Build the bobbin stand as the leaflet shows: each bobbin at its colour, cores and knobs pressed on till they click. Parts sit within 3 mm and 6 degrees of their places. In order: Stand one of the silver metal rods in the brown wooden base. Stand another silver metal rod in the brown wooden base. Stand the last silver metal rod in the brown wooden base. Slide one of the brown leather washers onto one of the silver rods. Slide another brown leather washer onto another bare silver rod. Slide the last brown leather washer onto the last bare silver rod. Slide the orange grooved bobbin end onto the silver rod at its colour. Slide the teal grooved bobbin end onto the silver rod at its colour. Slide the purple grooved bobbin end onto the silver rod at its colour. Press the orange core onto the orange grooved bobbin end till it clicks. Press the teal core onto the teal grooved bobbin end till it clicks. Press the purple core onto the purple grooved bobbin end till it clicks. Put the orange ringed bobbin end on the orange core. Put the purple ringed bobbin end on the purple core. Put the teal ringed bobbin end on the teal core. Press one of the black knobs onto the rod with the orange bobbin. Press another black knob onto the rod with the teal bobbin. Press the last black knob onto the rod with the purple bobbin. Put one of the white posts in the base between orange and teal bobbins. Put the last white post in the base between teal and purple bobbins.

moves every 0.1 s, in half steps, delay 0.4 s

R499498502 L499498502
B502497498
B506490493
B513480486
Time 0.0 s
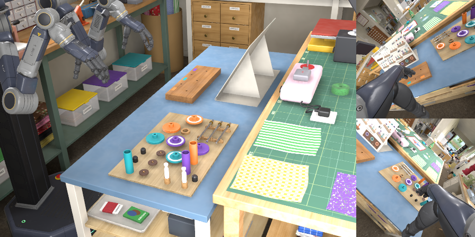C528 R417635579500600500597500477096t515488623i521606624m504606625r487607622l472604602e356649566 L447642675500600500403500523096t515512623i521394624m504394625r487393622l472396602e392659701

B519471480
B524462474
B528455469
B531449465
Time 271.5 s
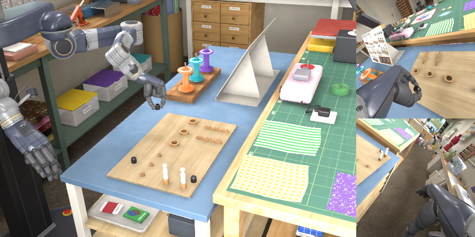C528 R401657479500600500586500448096t515488623i521606624m504606625r487607622l472604602e338671485 L474669596506598483406500465005t515467624i516439625m507455563r490458556l478458551e438623676

L532470598e429496546
L532472600e434498538
L534468600e442496529
L532468600e451496521
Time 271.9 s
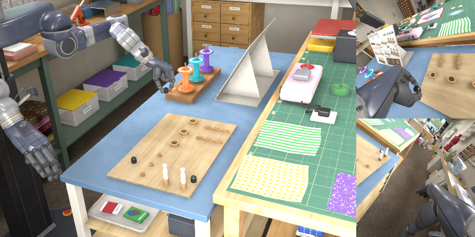C528 R401657479500600500586500448096t515488623i521606624m504606625r487607622l472604602e338671485 L482662620506598483406500465005t515467624i516439625m507455563r490458556l478458551e421621691

L532470600500500500500e463496514
L532472598e471500510
L532472596e480498507
L529478590e484496505
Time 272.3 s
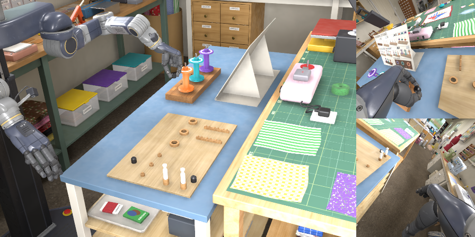C528 R401657479500600500586500448096t515488623i521606624m504606625r487607622l472604602e338671485 L489656639506598483406499465005t515467624i516439625m507455563r490458556l478458551e407620698

L518500561
L508520533
L501520510
L498506502
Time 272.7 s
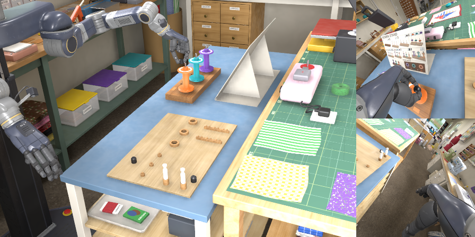C528 R401657479500600500586500448096t515488623i521606624m504606625r487607622l472604602e338671485 L496651661505598483406499465005t515467624i516439625m507455563r490458556l478458551e402620700

hold
hold
hold
hold
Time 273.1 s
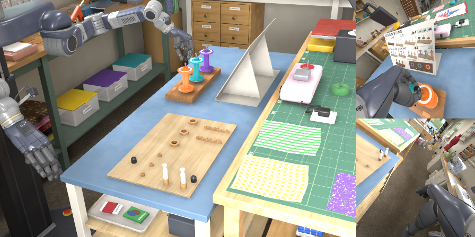C528 R401657479500600500586500448096t515488623i521606624m504606625r487607622l472604602e338671486 L499654668505598483406499465005t515467624i516439625m507455563r490458556l478458551e401622700

L496498498
hold
hold
hold
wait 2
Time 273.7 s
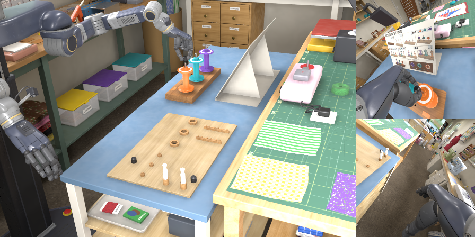C528 R401657479500600500586500448096t515488623i521606624m504606625r487607622l472604602e338671486 L498654667506598483406499465005t515467624i516439625m507455563r490458556l478458551e401622700

L498498498
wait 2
L498502498500500502500
L498508496
L498512498
L498514498
L496512500
L496510500
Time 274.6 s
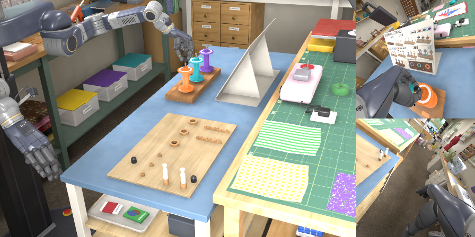C528 R401657479500600500586500448096t515488623i521606624m504606625r487607622l472604602e338671486 L498654667505598483406498465005t515467624i516439625m507455563r490458556l478458551e402622700

L498510500
L498510500
L498508500
hold
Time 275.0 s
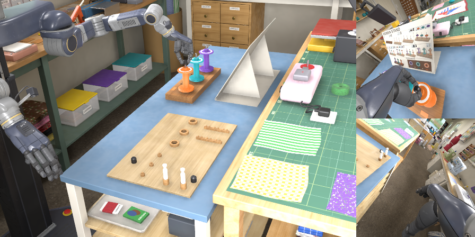C528 R401657479500600500586500448096t515488623i521606624m504606625r487607622l472604602e338671486 L498658667505598483406498465005t515467624i516439625m507455563r490458556l478458551e401624700

L498500500
L498494500
L498488500
L498484500t502490497i501511497r500499500
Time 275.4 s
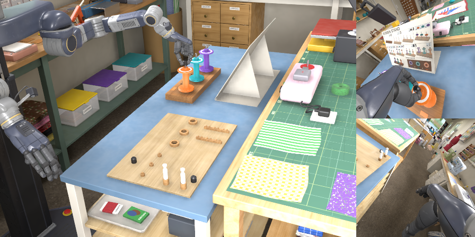C528 R401657479500600500586500448096t515488623i521606624m504606625r487607622l472604602e338671486 L498658667505598483406499465005t515467624i516439625m507455563r490458556l478458551e401625699

hold
hold
hold
L498504500
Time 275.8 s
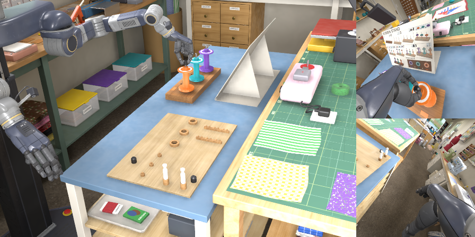C528 R401657479500600500586500448096t515488623i521606624m504606625r487607622l472604602e338671486 L499657667505598483406498465005t515467624i515438625m507455563r490458556l478458551e401624699

L498510500t500492498i501508498
Lt500497499i500503499
Lt500501500i500499500
L496498500t500502500i500498500
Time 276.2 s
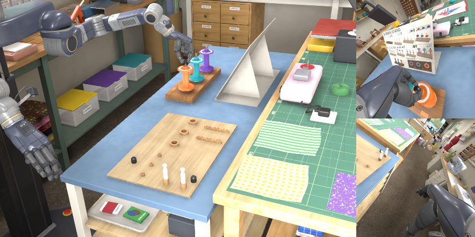C528 R401657479500600500586500448096t515488623i521606624m504606625r487607622l472604602e338671486 L499657667505598483406498465005t516467624i515438625m507455563r490457556l478458551e402624699

Lt500503500i500497500
Lt500504500i500496500
Lt500505500i500495500m500502503r500501502l500502504
Lt500504500m500503505r500502506l500501503
Lt500503500m500501509r500501504l501502506
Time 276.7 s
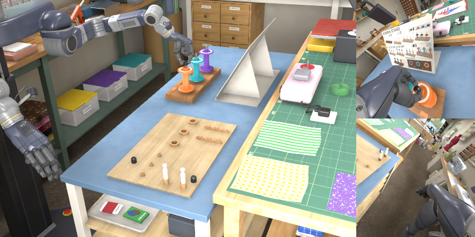C528 R401657479500600500586500448096t515488623i521606624m504606625r487607622l472604602e338671486 L498658667505598483406498465009t515470624i515436626m507455563r490457556l478458551e401625699

Lm500500506l501500503
Lr500500502l500500503
Lm500500502l500500502
L498494500r500500502e502492500
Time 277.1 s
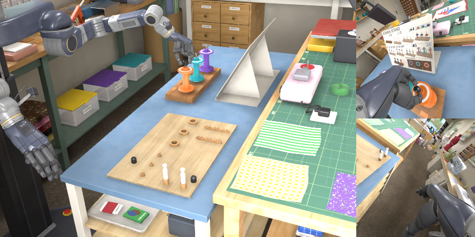C528 R401657479500600500586500448096t515488623i521606624m504606625r487607622l472604602e338671486 L498658667505598483406498465016t515475624i515431626m507458570r490459561l478460556e401625699

L496476498m499499502r500500502e504482500
L493460490r500500502l500500501e506476500
L482472459r500500502e508480498
L470496426500502500500e512492497
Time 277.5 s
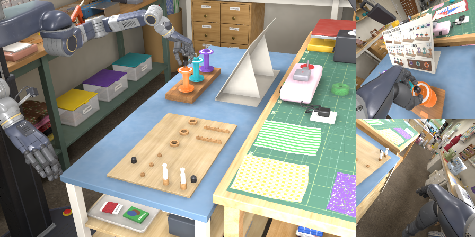C528 R401657479500600500586500448096t515488623i521606624m504606625r487607622l472604602e338671486 L499658667505598483406498465016t515475624i515431626m507457573r490459563l478460558e401624699

L465514410500504500500r500501501l501501501e516500495
L463522406r500501501e525504491
L464522404500502500500e533500488
L463524406500504500500e539502484
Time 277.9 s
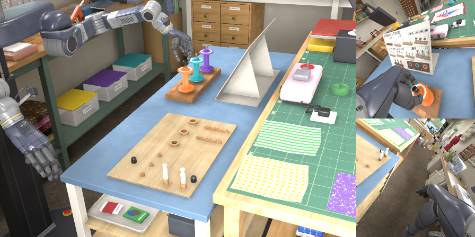C528 R401657479500600500586500448096t515488623i521606624m504606625r487607622l472604602e338671485 L495653658505598483406498465017t515475624i515430626m506457574r490459565l478460559e403621699

L463526406e547504479
L462526404500502500500e556502473
L462524404500504500500e562502466
L463524406e566506460
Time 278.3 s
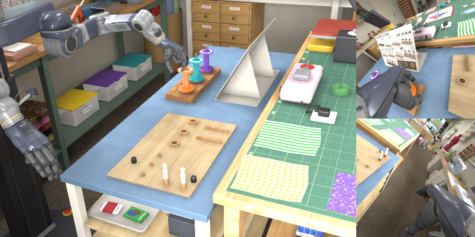C528 R401657479500600500586500448096t515488623i521606624m504606625r487607622l472604602e338671485 L487659635504598483405499468017t515475624i515430626m506457574r490460566l479461560e409621697

L463524406500502500500e573506448
L463526406500504500500e574506440
L463524406e574508430
L463524406e573510424
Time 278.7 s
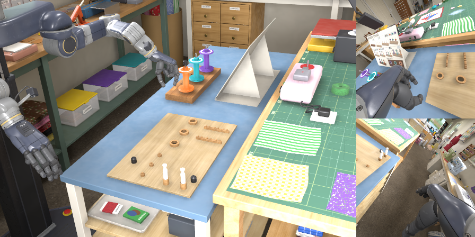C528 R401657479500600500586500448096t515488623i521606624m504606625r487607622l472604602e338671486 L480664617504598483405499469017t515475624i515430626m506457574r490460566l479461560e422622690

L463526406500504498500e567514416
L463524406e562516403
L463524406500502500500e556512399
L463524406500502500500
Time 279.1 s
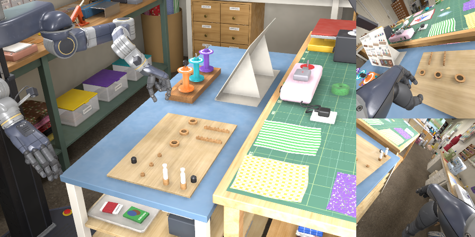C528 R401657479500600500586500448096t515488623i521606624m504606625r487607622l472604602e338671485 L472670593504598483404499471017t515475624i515430626m506457574r490460566l479461560e438624675

L463524406500504500500
L463524406e524520391
L463526408498504500500e514516393
L463524408e508514398
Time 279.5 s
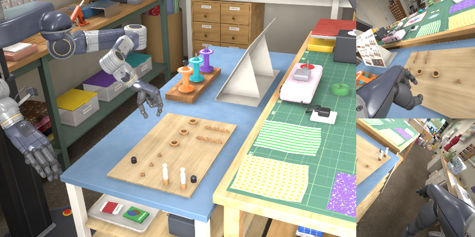C528 R401657479500600500586500448096t515488623i521606624m504606625r487607622l472604602e338671485 L465675575504598483404500473017t515475624i515430626m506457574r490460566l479461560e450627653

L465524410500502500500e500514398
L469522416500502500500e493514409
L476520438e490514433
L482516461498502498500e491510455
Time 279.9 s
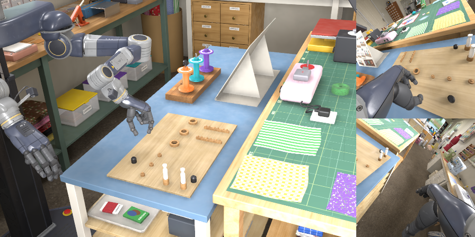C528 R401657479500600500586500448096t515488623i521606624m504606625r487607622l472604602e338671485 L458681554504598483403500476017t515475624i515430626m506457574r490460566l479461560e454631630

L491508483
L496502496
hold
hold
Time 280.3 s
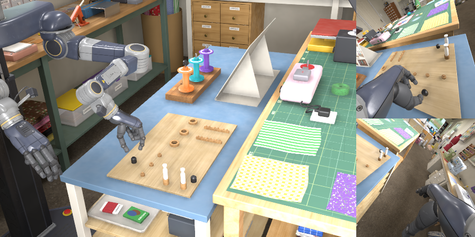C528 R401658479500600501586500448096t515488623i521606624m504606625r487607622l472604602e338671485 L452686540504599483403500477017t515475624i515430626m506457574r490460566l479461560e453633614

hold
hold
L500498504
L502500506
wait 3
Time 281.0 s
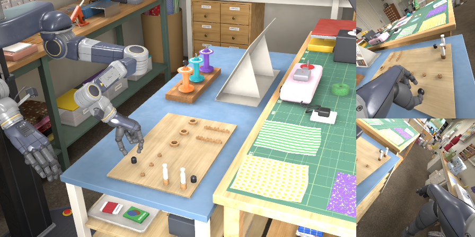C528 R401657479500600501586500448096t515488623i521606624m504606625r487607622l472604602e338671485 L452686539505598483403500477017t515475624i515430626m506457574r490460566l479461560e452634614

L498516500
L500532500
L500536500
L500530502
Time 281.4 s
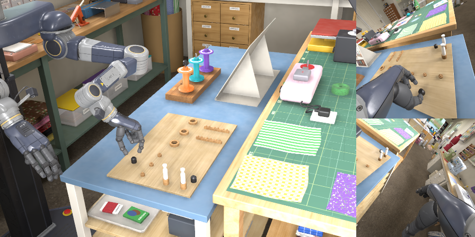C528 R401657479500600500586500448096t515488623i521606624m504606625r487607622l472604602e338671485 L452686539504598483403500477017t515475624i515430626m506457574r490460566l479461560e452634614

L500516502
L500504502500500500500
hold
Lt500497500i500505500
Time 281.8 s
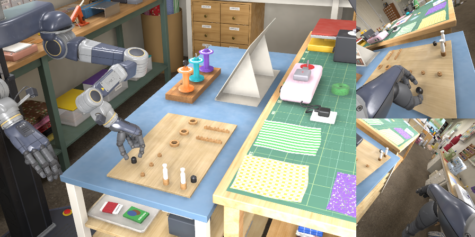C528 R401657479500600501586500448096t515488623i521606624m504606625r487607622l472604602e338671485 L453693539504598483403500477017t515475624i515430626m506457574r490460566l479461560e452638614

Lt500496500
Li500506500
Lt500497501i500506500
Lt500497501i500506500
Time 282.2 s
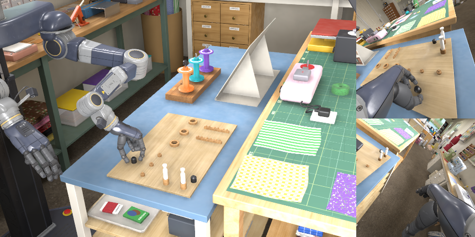C528 R401657479500600500586500448096t515488623i521606624m504606625r487607622l472604602e338671485 L453694539504598483403500477014t515474624i516433626m506457574r490460566l479461560e451638614

Lt499496500i500506500
Lt500498499i500503499
Lt500493498i501507498r500500499l500500499
Lt501487496i502512495m500500497r500500497l500500497
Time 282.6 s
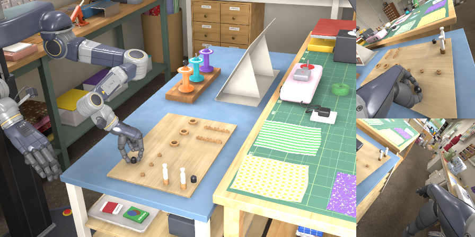C528 R401657479500600500586500448096t515488623i521606624m504606625r487607622l472604602e338671485 L453694539504598483403500477008t515471625i516439626m506456574r490460566l479461560e451638614

Lt501484495i502514495l501500497
Lm500500497r500500497
Lm500500497r500500497l501499497
L500496502m500500497
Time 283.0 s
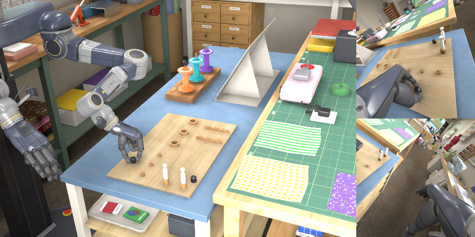C528 R401657479500600501586500448096t515488623i521606624m504606625r487607622l472604602e338671485 L453694539504598483403500477006t515470624i516441626m506456573r490460565l479461559e451638614

L500486502t502485496m500500497r500500497l500500498e504486500
L498476502m500500497r500500497l500500498
L498466502
L498460502i502514495m500500497r500499498l500499498
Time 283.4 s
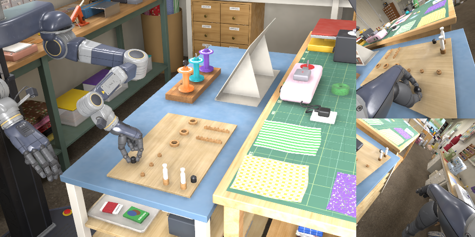C528 R401657479500600501586500448096t515488623i521606624m504606625r487607622l472604602e338671485 L453694539504598483403500477006t515469624i516441625m506456569r490460561l479460555e451638614

L500460502
L500466502m500500497
L498480502r499499499l500499499
hold
